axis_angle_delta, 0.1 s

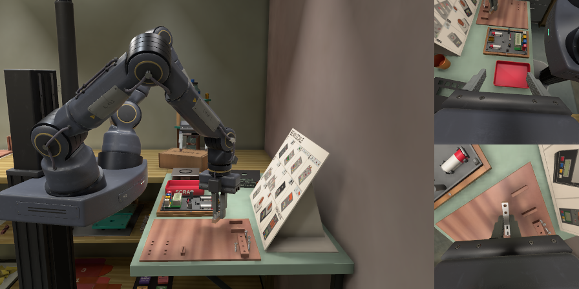R 464 -69 48, 0 0 -100, 97 -23 0, 11. L 296 317 159, 14 -69 -71, -98 -20 0, 90. Base. Camera 616 -1023 443, -16 97 -19, 99 17 1

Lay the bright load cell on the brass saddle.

right position: -1.4 3.5 2.4; rotation: 0.00 0.01 -1.00 12.9; gripper: 0.0
left position: 0.0 0.0 0.0
base: 0.0 0.0 0.0
